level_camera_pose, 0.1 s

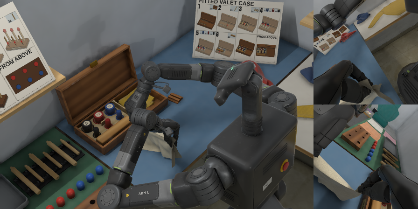R -138 1381 1344, 1 100 0, -68 0 -73, 0, tips 14 49 124, 26 47 125, 7 51 128, -10 43 56, -22 41 51. L -1 1380 1218, 10 99 -10, -68 -1 -73, 0, tips 13 -40 124, 25 -47 124, 7 -49 127, -10 -43 56, -22 -41 51. Base. Camera 1496, -3 69 72, 100 5 0
R465845586501600500432500427000t500500500i500500500m500500500r500500500l500500500 L500845554510599490432499427000t500500500i500500500m500500500r500500500l500500500 B500500500

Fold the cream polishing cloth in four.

R468849589501600500432500427000t505527486i493487494m497482489l501499501 L503849558510599490432500427000t506472487i494512494m498516490
